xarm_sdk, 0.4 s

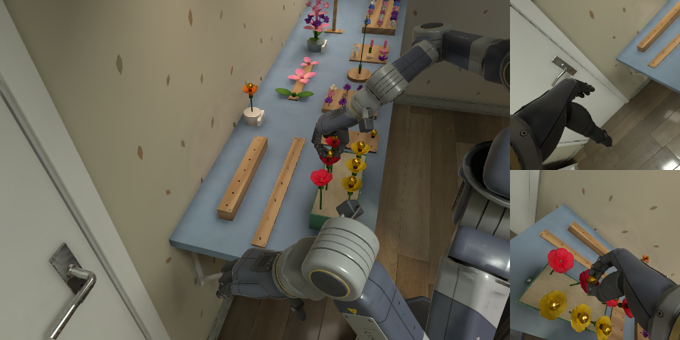R 438 -50 200, -3 -5 -100, 97 25 -4, 14, tips 15 33 124, 24 62 125, 6 62 125, -10 43 56, -22 42 51. L 334 422 303, 0 0 -100, -100 0 0, 96, tips 15 12 123, 21 -106 124, 4 -106 125, -13 -107 122, -28 -104 102. Base. Camera 148 676 872, 43 -59 -69, -84 -54 -6
right.set_servo_cartesian([437.8, -50.0, 200.2, -177.9, 2.5, 104.5])
right.set_gripper_position(126)
right.move_thumb(15.1, 32.5, 124.1)
right.move_index(24.1, 61.7, 125.0)
right.move_middle(5.8, 61.7, 125.0)
right.move_ring(-10.4, 42.8, 55.6)
right.move_little(-21.9, 41.6, 51.0)
left.set_servo_cartesian([334.5, 421.9, 302.9, 179.9, 0.0, -90.0])
left.set_gripper_position(850)
left.move_thumb(15.0, 12.0, 123.1)
left.move_index(21.1, -105.7, 124.2)
left.move_middle(4.0, -106.2, 125.3)
left.move_ring(-12.5, -106.9, 121.5)
left.move_little(-28.1, -104.4, 102.2)
base.move(0.0, 0.0, 0.0)

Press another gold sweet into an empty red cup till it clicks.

right.set_servo_cartesian([437.1, -51.1, 198.4, -177.0, 3.5, 104.6])
right.set_gripper_position(6)
right.move_thumb(15.7, 36.4, 123.2)
right.move_index(23.1, 59.3, 124.0)
right.move_middle(6.1, 58.8, 124.1)
right.move_ring(-10.4, 42.8, 56.6)
right.move_little(-21.4, 41.6, 51.0)
left.set_servo_cartesian([334.3, 421.7, 303.0, 179.9, 0.0, -90.0])
